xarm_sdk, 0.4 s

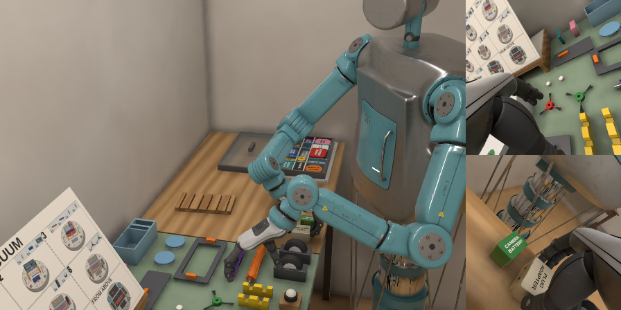R 321 -21 814, 0 0 -100, -92 40 0, 48, tips 15 14 124, 24 77 125, 6 77 125. L 524 239 907, 0 0 -100, -100 0 0, 96, tips 15 12 123, 21 -106 124, 4 -106 125. Base. Camera 758 1203 1668, -18 -89 -43, -98 21 -3
right.set_servo_cartesian([320.8, -20.8, 814.3, 180.0, 0.3, -113.8])
right.set_gripper_position(428)
right.move_thumb(15.0, 13.9, 124.4)
right.move_index(23.7, 77.0, 125.4)
right.move_middle(6.4, 77.4, 125.3)
left.set_servo_cartesian([523.5, 238.6, 906.6, -180.0, 0.0, -90.0])
left.set_gripper_position(850)
left.move_thumb(15.2, 12.0, 123.1)
left.move_index(21.2, -105.6, 124.2)
left.move_middle(4.1, -106.2, 125.3)
base.move(0.0, 0.0, 0.0)

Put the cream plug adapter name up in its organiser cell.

right.set_servo_cartesian([320.6, -20.8, 823.2, 180.0, 0.3, -113.8])
right.set_gripper_position(283)
right.move_thumb(16.0, 26.0, 123.3)
right.move_index(22.9, 71.0, 125.0)
right.move_middle(6.5, 71.2, 124.2)
base.move(0.0, 0.1, 0.0)
